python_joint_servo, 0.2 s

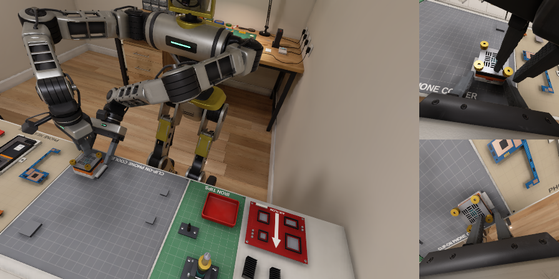R joints 94 33 -103 90 -86 79 70, 482 -139 65, 0 0 -100, -22 -98 0, 25. L joints 90 -18 -121 83 -136 83 -56, 469 -115 23, 78 9 -61, 11 -99 0, 66. Torso joints 379. Base. Camera 747 325 571, -69 -18 -70, -37 92 13
right.servo_j([1.649, 0.567, -1.799, 1.575, -1.503, 1.383, 1.213])
right.gripper.move(0.025)
left.servo_j([1.566, -0.314, -2.115, 1.445, -2.370, 1.442, -0.982])
left.gripper.move(0.066)
torso.move(0.379)
base.move(0.000, 0.000, 0.000)

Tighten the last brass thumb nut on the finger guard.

right.servo_j([1.649, 0.567, -1.799, 1.575, -1.503, 1.383, 1.217])
right.gripper.move(0.009)
left.gripper.move(0.050)
